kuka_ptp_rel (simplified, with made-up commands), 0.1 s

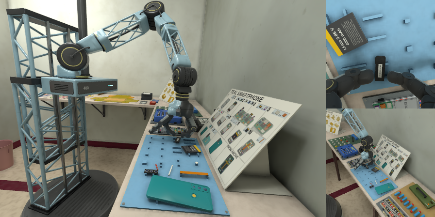R joints -36 55 -49 114 63 44 129, 646 -14 31, -2 0 -100, -100 2 2, 23, tips 0 -25 158, 30 124 157, 0 22 160, -30 123 158. Torso joints 531. Camera 740 -684 314, -25 94 -22, 96 27 6

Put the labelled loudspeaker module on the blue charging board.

PTP_REL {A1 0.12, A2 0.22, A3 0.27, A4 -0.04, A5 0.25, A6 -0.21, A7 -0.11}
GRIP(23.7)
